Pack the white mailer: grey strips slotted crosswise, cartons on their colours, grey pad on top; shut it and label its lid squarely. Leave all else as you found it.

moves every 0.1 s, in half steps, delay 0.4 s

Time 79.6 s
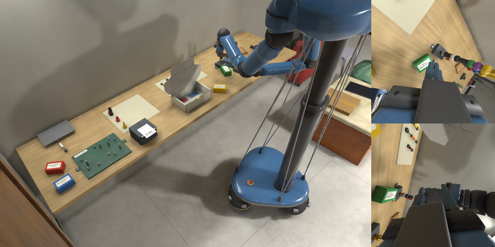C544 R555741645425509565462413468041e678723608 L551744674498587549532454583002e577710570

hold
hold
hold
L500498498
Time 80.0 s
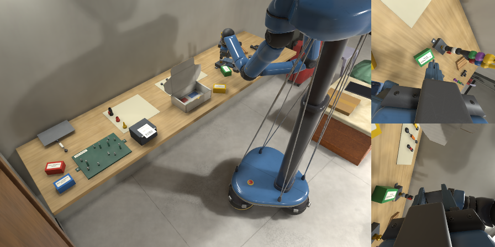C544 R555741645425509565462413468041e678723608 L556743671498587549532454583002e579712568

hold
hold
L500500500
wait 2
L502498500
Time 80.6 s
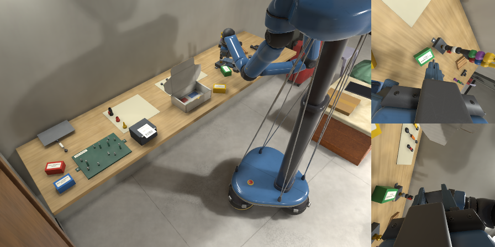C544 R555741645425509565462413468041e678723608 L556743671498587549532454583002e579712568

hold
L506496499
L508494498
L507492496
L505490495
L503488493
L501490494
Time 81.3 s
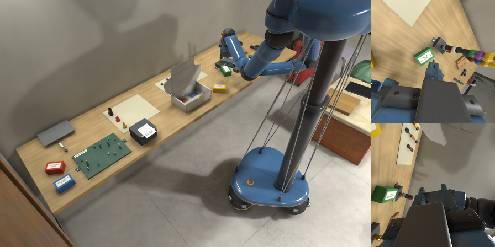C544 R555741645425509565462413468041e678723608 L557742671498587549532454583002e580712568

L501492496
L501492496
hold
L500498500
